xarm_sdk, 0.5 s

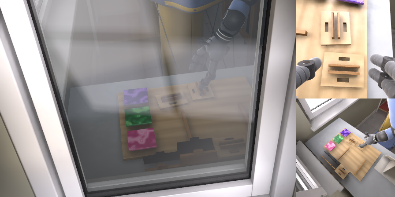R 618 -608 95, -30 -36 -88, -84 53 7, 91, tips 0 -58 177, 15 56 178, -15 56 178. Base. Camera 1499 -1491 957, -65 46 -61, 63 77 -9
arm.set_servo_cartesian([618.2, -607.9, 95.1, 175.6, -27.8, -120.2])
arm.set_gripper_position(511)
arm.move_thumb(0.0, -57.7, 176.7)
arm.move_index(15.2, 56.1, 178.1)
arm.move_middle(-15.2, 56.4, 178.3)
base.move(0.0, 0.0, 0.0)

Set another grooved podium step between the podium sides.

arm.set_servo_cartesian([613.6, -605.6, 78.2, 174.6, -27.4, -121.3])
arm.set_gripper_position(512)
arm.move_thumb(0.0, -57.9, 176.4)
arm.move_index(15.2, 56.6, 178.1)
arm.move_middle(-15.2, 56.2, 178.3)
base.move(0.0, 0.1, 0.0)
